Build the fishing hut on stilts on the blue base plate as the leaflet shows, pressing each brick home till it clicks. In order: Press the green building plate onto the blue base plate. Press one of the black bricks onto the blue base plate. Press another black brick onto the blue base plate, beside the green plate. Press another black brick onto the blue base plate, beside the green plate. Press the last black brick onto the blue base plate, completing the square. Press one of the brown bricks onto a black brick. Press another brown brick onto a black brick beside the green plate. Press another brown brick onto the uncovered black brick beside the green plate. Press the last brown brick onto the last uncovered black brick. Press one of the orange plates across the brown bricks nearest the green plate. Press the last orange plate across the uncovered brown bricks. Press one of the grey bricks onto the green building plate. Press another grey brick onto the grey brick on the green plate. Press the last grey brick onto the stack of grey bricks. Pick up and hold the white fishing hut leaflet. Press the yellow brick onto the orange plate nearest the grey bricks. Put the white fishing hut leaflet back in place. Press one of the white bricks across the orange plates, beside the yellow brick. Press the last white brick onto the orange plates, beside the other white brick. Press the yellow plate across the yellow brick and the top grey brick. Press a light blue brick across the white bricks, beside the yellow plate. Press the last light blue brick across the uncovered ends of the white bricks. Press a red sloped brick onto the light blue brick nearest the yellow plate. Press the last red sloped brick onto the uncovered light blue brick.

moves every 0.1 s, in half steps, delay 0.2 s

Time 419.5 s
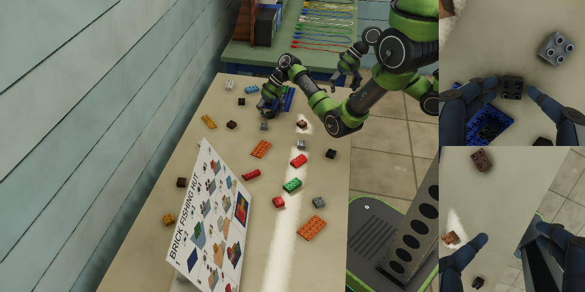C543 R622716571500600500598500522071t500455645i512543647m488544647e699705531 L546741564500600500405500469038t500528645i512473646m488473646e600697492

Lt500490496i500507498m500507498
Lt500482493i500513496m500513496
L502496498t500479491i500517494m500518494
L502482498i500517494
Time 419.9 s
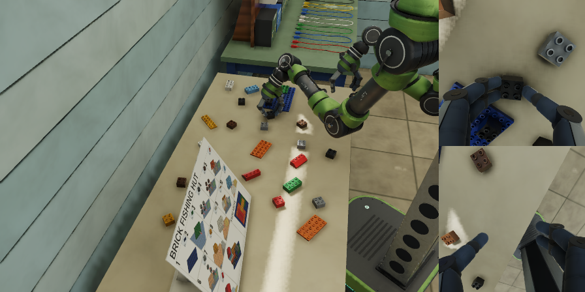C543 R622716571500600500598500522071t500455645i512543647m488544647e699705531 L546741564500600500405500469027t500521644i512478646m488477646e600697492

L504466504500502500500t500480492i500518494m500518494
L516446526500514498500t500481493
L535438554500528496500
L555450587500548496500
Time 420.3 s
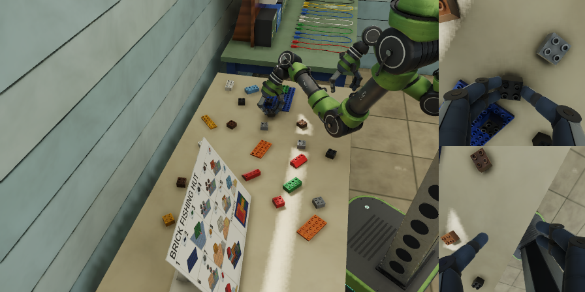C543 R622716571500600500598500522071t500455645i512543647m488544647e699705531 L547736565500600500404500471026t500520644i512478646m488478646e599697493

L572476609500562494500
L576498617500568494500
L574510611500564494500
L559522591502550496500
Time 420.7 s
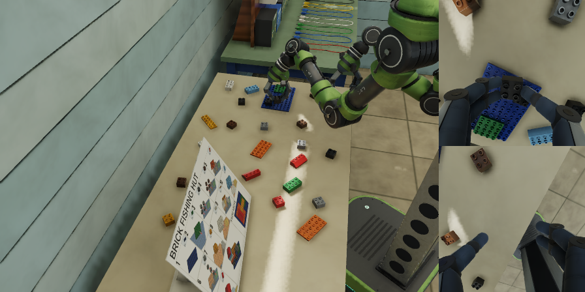C543 R622716571500600500598500522071t500455645i512543647m488544647e699705531 L558730583503600499400503505026t500521644i512478646m488478646e601692503

L547530569504536496500
L527532540504520498500
L512528516
L502520502
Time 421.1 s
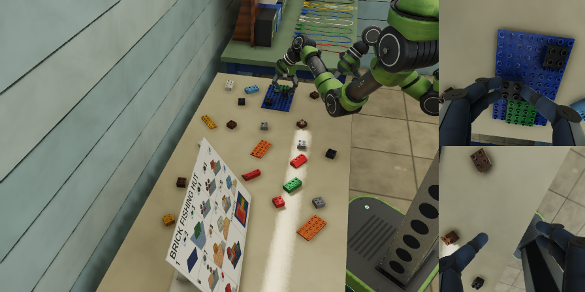C543 R622716571500600500598500522071t500455645i512543647m488544647e699705531 L567735597505600498405505530026t500521644i512478646m488478646e603688510

hold
hold
hold
hold
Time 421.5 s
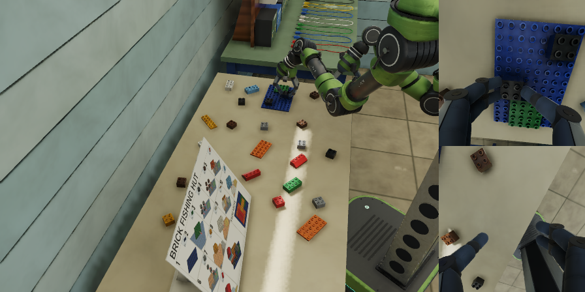C543 R622716571500600500598500522071t500455645i512543647m488544647e699705531 L567737597505600499405505531026t500521644i512478646m488478646e603689510

Rt500508500i500492500m500492500 L502502498500498500500
Rt500512500i500488500m500488500 L502506496
Rt500511500i500489500m500488500 L504508496500498500500
Rt500506499i500495499m500495499 L504506498
Rt500503500i500497500m500498500 L502504500
Rt500506499i500495499m500495499 L500504502
